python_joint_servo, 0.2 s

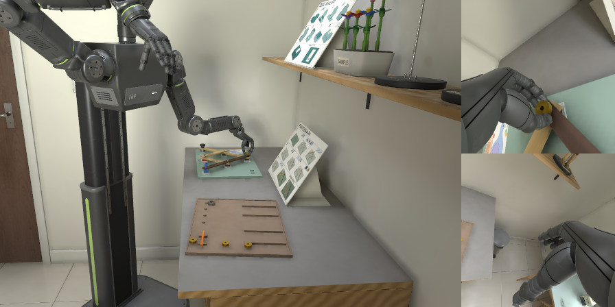R joints -2 122 23 116 -74 62 -140, 453 -306 582, 0 0 -100, 100 0 0, 81, tips 13 -10 103, 18 89 104, 3 90 105, -11 90 102, -24 88 86. L joints 4 17 77 72 13 -55 -23, 218 690 64, -1 0 -100, -51 -86 0, 17, tips 13 -22 104, 20 -52 106, 5 -52 104, -8 -33 49, -18 -34 44. Torso joints 917. Base. Camera 1067 -1019 657, -46 83 -30, 87 50 3
right.servo_j([-0.029, 2.136, 0.406, 2.029, -1.299, 1.086, -2.452])
right.gripper.move(0.081)
right.move_thumb(0.013, -0.010, 0.103)
right.move_index(0.018, 0.089, 0.104)
right.move_middle(0.003, 0.090, 0.105)
right.move_ring(-0.011, 0.090, 0.102)
right.move_little(-0.024, 0.088, 0.086)
left.servo_j([0.065, 0.303, 1.341, 1.250, 0.227, -0.952, -0.393])
left.gripper.move(0.017)
left.move_thumb(0.013, -0.022, 0.104)
left.move_index(0.020, -0.052, 0.106)
left.move_middle(0.005, -0.052, 0.104)
left.move_ring(-0.008, -0.033, 0.049)
left.move_little(-0.018, -0.034, 0.044)
torso.move(0.917)
base.move(0.000, 0.000, 0.000)

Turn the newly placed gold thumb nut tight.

right.servo_j([-0.034, 2.140, 0.408, 2.026, -1.298, 1.084, -2.452])
left.servo_j([-0.066, 0.472, 1.281, 1.038, 0.724, -1.069, -0.977])
left.gripper.move(0.002)
left.move_thumb(0.014, -0.037, 0.100)
left.move_index(0.018, -0.042, 0.103)
left.move_middle(0.005, -0.047, 0.103)
left.move_little(-0.018, -0.035, 0.043)
